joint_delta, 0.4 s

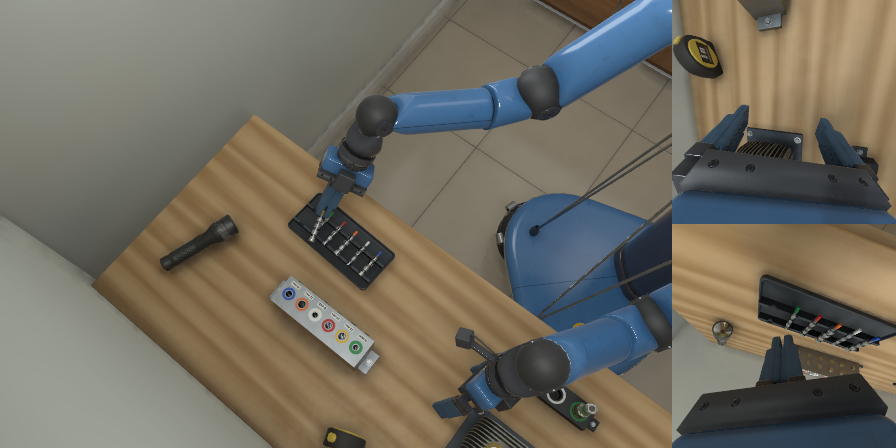R joints -8 38 69 20 -73 -63, 751 -45 72, 49 41 -77, -85 40 -34, 4. L joints 15 15 115 5 -107 110, 550 325 80, 39 2 -92, -77 -54 -34, 94. Torso joints 635. Camera 732 419 1207, 0 -35 -94, -99 10 -4

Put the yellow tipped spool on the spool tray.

R543480488554527689496
